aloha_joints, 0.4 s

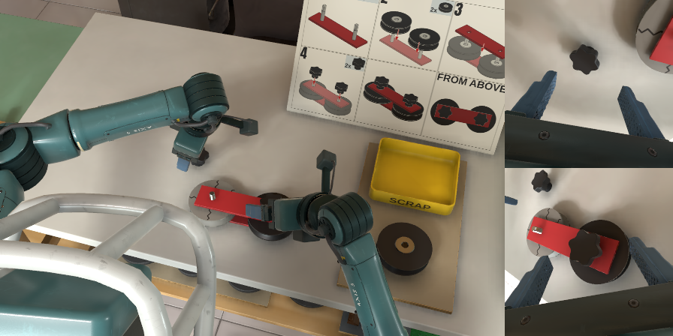R joints 32 16 -24 117 -133 91 20, 480 -47 66, 41 58 -71, 52 -78 -34, 93. L joints 89 22 -86 80 -112 102 -37, 564 142 77, 22 30 -93, -98 8 -21, 75. Torso joints 260. Camera -56 -189 922, 57 20 -80, 28 -96 -3
[1.555, 0.376, -1.499, 1.404, -1.958, 1.777, -0.637, 0.68, 0.560, 0.285, -0.422, 2.039, -2.327, 1.592, 0.351, 0.85, 0.260]

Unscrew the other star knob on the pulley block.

[1.466, 0.714, -1.372, 1.844, -1.910, 1.439, -0.232, 1.00, 0.855, 0.288, -0.615, 1.884, -2.225, 1.824, 1.276, 0.53, 0.259]
